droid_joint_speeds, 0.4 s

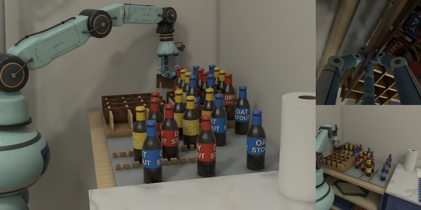R joints -30 59 32 -8 86 121, 604 324 154, 2 -9 -100, 0 -100 9, 4, tips 0 -13 147, 7 5 144, -6 6 144. Torso joints 317. Base. Camera 226 -1505 511, 17 95 -25, 98 -18 -3

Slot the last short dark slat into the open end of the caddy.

[-0.01, -0.30, 0.02, 0.00, 0.10, -0.03, 1.00, 0.000, -0.003, 0.001, 0.008, 0.002, 0.004, -0.008, 0.003, 0.005, 0.000, 0.000, 0.000, 0.000]
